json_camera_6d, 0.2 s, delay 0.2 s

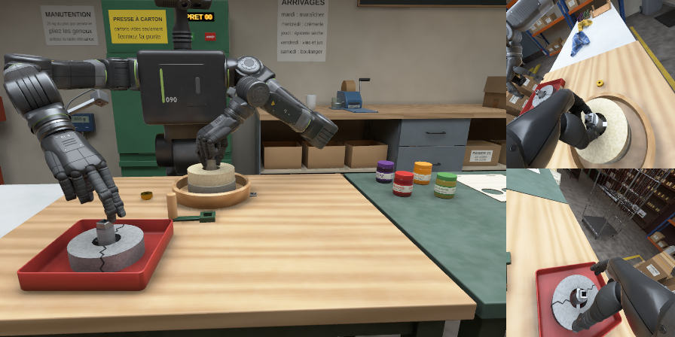R -273 64 588, 12 91 39, 73 18 -66, 96, tips 15 -12 123, 23 105 125, 6 102 126, -10 41 66, -21 39 60. L -116 -18 900, -7 90 42, 91 -12 41, 11, tips 14 -29 124, 15 -65 125, 6 -45 63, -10 -43 56, -22 -42 51. Camera 326, 0 -96 -27
{"right": {"position": [-0.273, 0.064, 0.588], "rotation": [0.675, -0.361, 0.644, 0.728, 0.184, -0.660], "gripper": 0.096, "thumb": [0.015, -0.012, 0.123], "index": [0.023, 0.105, 0.125], "middle": [0.006, 0.102, 0.126], "ring": [-0.010, 0.041, 0.066], "little": [-0.021, 0.039, 0.060]}, "left": {"position": [-0.116, -0.018, 0.900], "rotation": [-0.419, -0.412, 0.809, 0.905, -0.121, 0.407], "gripper": 0.011, "thumb": [0.014, -0.029, 0.124], "index": [0.015, -0.065, 0.125], "middle": [0.006, -0.045, 0.063], "ring": [-0.010, -0.043, 0.056], "little": [-0.022, -0.042, 0.051]}}

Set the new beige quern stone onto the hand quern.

{"right": {"position": [-0.267, 0.052, 0.596], "rotation": [0.618, -0.358, 0.700, 0.780, 0.165, -0.604], "gripper": 0.087, "thumb": [0.015, -0.001, 0.124], "index": [0.023, 0.099, 0.125], "middle": [0.006, 0.100, 0.125], "ring": [-0.010, 0.041, 0.066], "little": [-0.022, 0.039, 0.059]}, "left": {"position": [-0.116, -0.018, 0.900], "rotation": [-0.419, -0.412, 0.809, 0.905, -0.121, 0.407], "gripper": 0.000, "thumb": [0.016, -0.047, 0.119], "index": [0.018, -0.046, 0.119], "middle": [0.006, -0.045, 0.063], "ring": [-0.010, -0.043, 0.055], "little": [-0.021, -0.041, 0.052]}}
